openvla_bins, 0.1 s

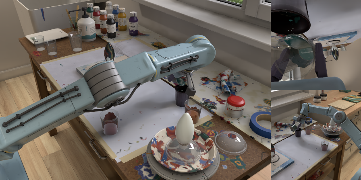R 134 -43 993, -31 39 86, -84 31 -45, 54. Base. Camera 604, -2 -84 -54

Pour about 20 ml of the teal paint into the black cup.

127 129 129 117 132 122 176 128 128 128
